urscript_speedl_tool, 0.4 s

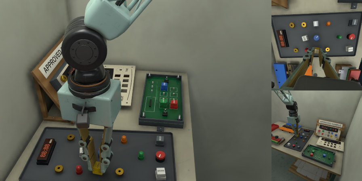R -98 551 486, 0 100 0, 97 0 -23, 20. Base. Camera 604, 0 56 83, 100 0 0

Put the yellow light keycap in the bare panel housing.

speedl(in_tool([0.140, 0.047, -0.108, 0.00, 0.00, -0.06]), a=5)
rq_move(239)
set_base([0.000, 0.000, 0.000])
